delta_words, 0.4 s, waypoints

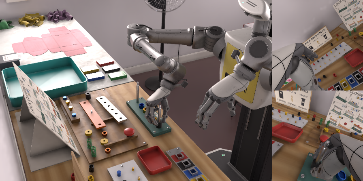R 100 842 1102, 12 95 -28, -93 0 -38, 24, tips 15 28 134, 26 67 136, 7 70 135, -11 47 60. L 248 586 794, 0 100 0, 90 0 44, 104, tips 9 10 133, 25 -112 135, 7 -113 135, -11 -113 131. Base. Camera 882, 0 53 85, 100 0 0

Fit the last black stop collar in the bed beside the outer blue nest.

R left 1 up 27 away 1 open 13t499494500i500511500m500509501r500497510 L right 0 B500500500
